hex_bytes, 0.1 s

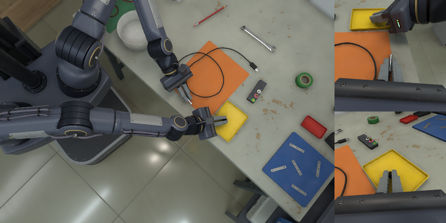R 230 941 164, 85 49 21, 24 0 -97, 7. L 93 942 253, 47 62 -63, -80 0 -60, 7. Camera 1760, 2 98 21, 100 -2 0

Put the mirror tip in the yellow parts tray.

800808807800800800D478027FA8027FD7EF80AD41
